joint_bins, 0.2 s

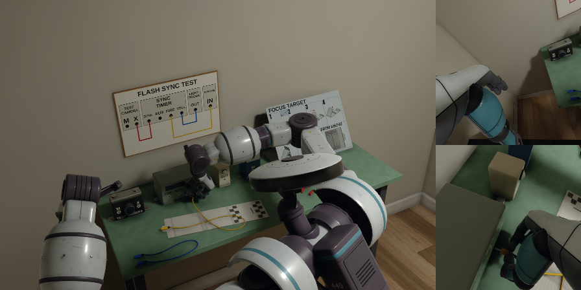R joints 131 43 -98 106 -100 90 4, 780 -154 35, 44 37 -82, -32 -79 -52, 0, tips 26 45 133, 27 70 134, 9 56 78. L joints 111 79 -35 120 85 -97 37, 592 424 325, 0 0 -100, -100 0 0, 119, tips 22 14 152, 30 -130 154, 6 -130 154. Torso joints 293. Base. Camera -387 816 1162, 62 -61 -50, -72 -69 -6

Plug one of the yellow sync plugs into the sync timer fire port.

128 127 128 126 128 128 126 0 128 128 128 128 128 128 128 128 128 128 128 128 128 128 128 128 255 128 128 128 128 128 128 128 128 128 128 128 128 128
